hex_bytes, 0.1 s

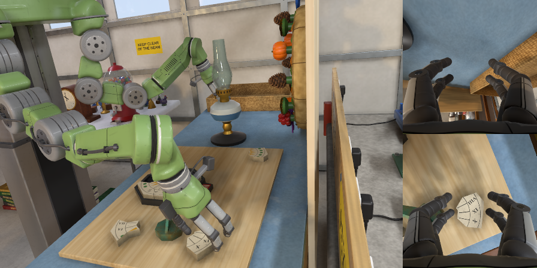R -41 403 540, 25 93 26, 71 1 -71, 66, tips 18 -41 147, 18 41 147, -18 40 147, -18 -41 146. L 52 322 1361, 40 90 14, -16 -8 98, 68, tips 18 42 147, 18 -42 146, -18 -42 146, -18 42 146. Base. Camera 446, -4 34 94, 99 12 0

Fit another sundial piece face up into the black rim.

7FD804810800800800A8080082E8008007D58008007D680080082A80080080080080080080075E800800800800800800800800800800800800800800800
